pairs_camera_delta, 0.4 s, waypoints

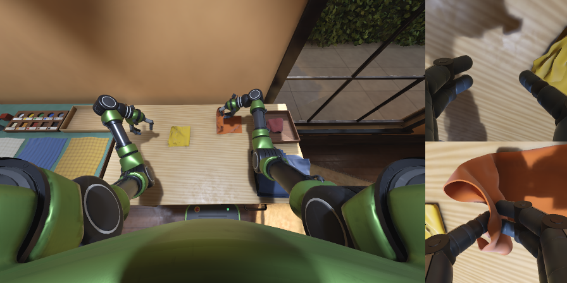R 69 -168 906, -42 32 85, 91 20 37, 0, tips 0 -7 143, 12 8 145, -12 7 145. L -389 -68 813, 0 47 88, 94 -31 16, 50, tips 0 34 145, 12 -33 147, -12 -33 147. Base. Head 0 62. Camera 1625, 0 -47 -88

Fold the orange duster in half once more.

R: position x=+45 y=+8 z=+15 rotation rx=+2.5 ry=-7.1 rz=+5.6 thumb thumb_x=+0 thumb_y=+8 thumb_z=-4 index index_x=+0 index_y=-7 index_z=-3 middle middle_x=+0 middle_y=-7 middle_z=-3 | L: position x=-1 y=+0 z=+0 rotation rx=+0.2 ry=-0.1 rz=-0.1 grip=+1 thumb thumb_x=+0 thumb_y=+0 thumb_z=+0 index index_x=+0 index_y=+0 index_z=+0 middle middle_x=+0 middle_y=+0 middle_z=+0 | base forward=+0 left=+0 turn_left=+0.0
